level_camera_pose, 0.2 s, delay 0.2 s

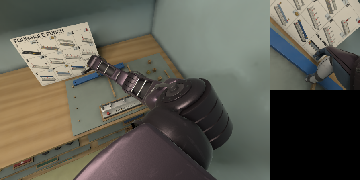R -248 640 510, 4 100 2, -42 0 91, 59, tips 12 3 104, 20 75 105, 5 75 105, -8 34 55, -18 32 50. Base. Head -48 60. Camera 695, 0 87 50, 100 0 0
R438660378504600502458500591059t500500500i500500500m500500500r500500500l500500500 B500500500 E500500

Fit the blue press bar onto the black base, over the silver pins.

R438664377504600502458500591050t500505500i500496500m500495500l500500499 E501500
